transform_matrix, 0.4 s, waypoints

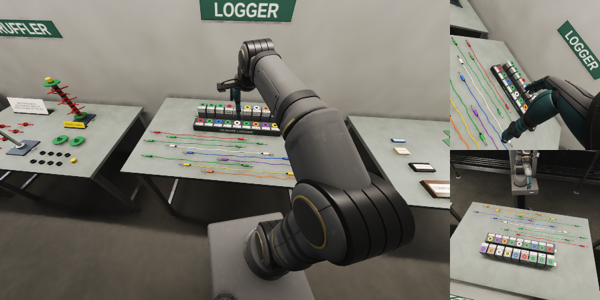R 463 36 1233, 0 0 -100, 100 0 0, 81, tips 13 -10 103, 18 89 104, 3 90 105. Base. Camera 13 146 1545, 63 -10 -77, -16 -99 0
matrix: 0.000 1.000 0.002 0.463 1.000 0.000 0.000 0.036 0.000 0.002 -1.000 1.233; gripper: 0.081; thumb: 0.013 -0.010 0.103; index: 0.018 0.089 0.104; middle: 0.003 0.090 0.105
base: 0.000 0.000 0.000

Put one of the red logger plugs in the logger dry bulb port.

matrix: 0.000 1.000 0.001 0.463 1.000 0.000 -0.001 0.037 -0.001 0.001 -1.000 1.233
base: 0.081 0.084 -0.111
